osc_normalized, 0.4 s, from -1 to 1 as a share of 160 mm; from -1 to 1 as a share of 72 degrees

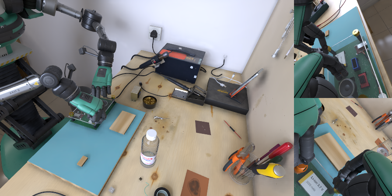R 598 -55 63, 1 0 -100, 92 39 1, 0, tips 27 48 120, 22 54 125, 5 50 122, -10 43 56, -22 42 51. L 534 65 61, 1 0 -100, -32 95 0, 39, tips 15 -20 124, 24 -74 125, 6 -74 125, -10 -41 66, -21 -40 59. Base. Camera 926 -399 558, -27 72 -64, 91 41 7

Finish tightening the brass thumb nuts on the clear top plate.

[0.006, 0.037, 0.094, 0.000, 0.000, 0.000, 1.00, -0.012, -0.085, 0.041, 0.011, 0.050, 0.019, 0.005, 0.053, 0.025, 0.001, -0.006, 0.027, -0.001, -0.001, 0.008, 0.000, 0.000, 0.000, 0.000, 0.000, 0.000, 0.11, -0.003, 0.006, 0.002, 0.000, 0.000, 0.000, 0.000, 0.000, 0.000, 0.000, 0.000, 0.000, 0.000, 0.000, 0.000, 0.000, 0.000, 0.000]
